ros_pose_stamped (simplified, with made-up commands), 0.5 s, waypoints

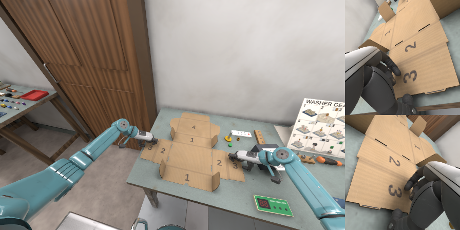R 495 -255 2, 3 6 -100, 42 90 7, 27, tips 15 18 107, 16 76 107, 6 44 74. L 496 252 3, 3 -6 -100, -42 91 -7, 27, tips 15 -18 107, 16 -75 108, 6 -44 74. Base. Head 13 42. Camera 130 19 632, 72 17 -67, 23 -97 0
right_pose: {position: {x: 0.4953, y: -0.2554, z: 0.0019}, orientation: {x: 0.218, y: 0.975, z: 0.032, w: 0.008}}
right_gripper: {position: 0.0269}
right_thumb: {thumb_x: 0.0154, thumb_y: 0.0178, thumb_z: 0.1072}
right_index: {index_x: 0.0164, index_y: 0.0756, index_z: 0.1073}
right_middle: {middle_x: 0.0061, middle_y: 0.0438, middle_z: 0.0742}
left_pose: {position: {x: 0.4960, y: 0.2519, z: 0.0033}, orientation: {x: -0.214, y: 0.976, z: -0.031, w: 0.011}}
left_gripper: {position: 0.0268}
left_thumb: {thumb_x: 0.0151, thumb_y: -0.0177, thumb_z: 0.1068}
left_index: {index_x: 0.0161, index_y: -0.0753, index_z: 0.1080}
left_middle: {middle_x: 0.0061, middle_y: -0.0438, middle_z: 0.0743}
base: {forward: 0.0000, left: 0.0000, turn_left: 0.000}
head: {pan: 0.230, tilt: 0.739}

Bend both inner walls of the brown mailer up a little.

right_pose: {position: {x: 0.4957, y: -0.2271, z: 0.0497}, orientation: {x: 0.219, y: 0.975, z: 0.034, w: 0.008}}
right_gripper: {position: 0.0261}
right_thumb: {thumb_x: 0.0165, thumb_y: 0.0186, thumb_z: 0.1065}
right_index: {index_x: 0.0158, index_y: 0.0752, index_z: 0.1072}
right_middle: {middle_x: 0.0061, middle_y: 0.0434, middle_z: 0.0742}
left_pose: {position: {x: 0.4964, y: 0.2237, z: 0.0511}, orientation: {x: -0.215, y: 0.976, z: -0.033, w: 0.010}}
left_gripper: {position: 0.0257}
left_thumb: {thumb_x: 0.0162, thumb_y: -0.0183, thumb_z: 0.1070}
left_index: {index_x: 0.0161, index_y: -0.0753, index_z: 0.1070}
left_middle: {middle_x: 0.0061, middle_y: -0.0434, middle_z: 0.0744}
